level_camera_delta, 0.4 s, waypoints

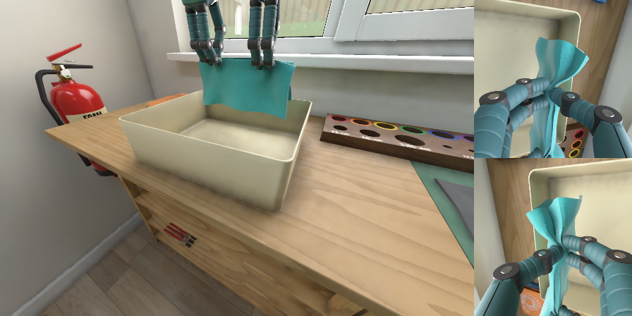R 63 16 379, 14 94 31, -39 34 -86, 0, tips 0 3 141, 12 19 145, -12 20 146. L -48 17 431, 14 94 30, 40 -33 85, 0, tips 0 4 141, 12 -12 145, -12 -12 145. Base. Head 25 35. Camera 211, 0 57 82, 100 0 0

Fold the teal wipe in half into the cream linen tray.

R501545503500500500500t500522484i500479491m500477491 L501545503501500500500t500478486i500522489m500521490 B500500500 E499500
